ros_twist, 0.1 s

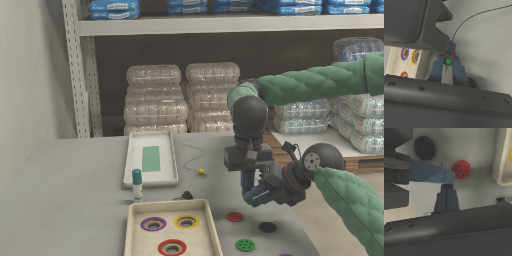R 679 -128 883, 0 0 -100, 100 -9 0, 0. L 676 -100 878, 51 -57 -64, -75 6 -65, 19. Camera 1042 716 1370, -24 -91 -33, -97 26 -2

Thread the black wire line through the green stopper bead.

right_twist: {linear: {x: 0.000, y: -0.001, z: 0.000}, angular: {x: 0.00, y: 0.00, z: 0.00}}
right_gripper: {position: 0.003}
left_twist: {linear: {x: 0.000, y: -0.001, z: 0.000}, angular: {x: 0.00, y: 0.00, z: 0.00}}
left_gripper: {position: 0.000}
